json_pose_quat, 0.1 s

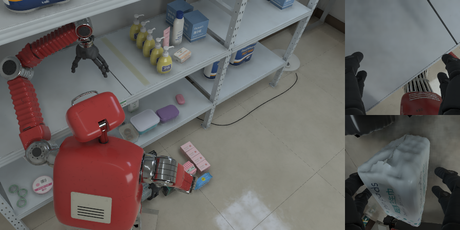R 419 -137 53, 6 49 -87, -70 -60 -38, 108, tips 18 -62 147, 18 62 146, -18 62 146, -18 -62 146. L 541 162 930, 0 0 -100, 0 -100 0, 126, tips 18 74 147, 18 -74 147, -18 -74 147, -18 74 147. Camera -459 -259 1913, 64 1 -77, 12 -99 9
{"right": {"position": [0.419, -0.137, 0.053], "rotation": [0.245, -0.892, 0.374, 0.071], "gripper": 0.108, "thumb": [0.018, -0.062, 0.147], "index": [0.018, 0.062, 0.146], "middle": [-0.018, 0.062, 0.146], "ring": [-0.018, -0.062, 0.146]}, "left": {"position": [0.541, 0.162, 0.930], "rotation": [0.001, 1.000, 0.000, -0.001], "gripper": 0.126, "thumb": [0.018, 0.074, 0.147], "index": [0.018, -0.074, 0.147], "middle": [-0.018, -0.074, 0.147], "ring": [-0.018, 0.074, 0.147]}}

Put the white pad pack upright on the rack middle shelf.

{"right": {"gripper": 0.106, "thumb": [0.018, -0.060, 0.147], "index": [0.018, 0.060, 0.146], "middle": [-0.018, 0.060, 0.146], "ring": [-0.018, -0.060, 0.146]}}
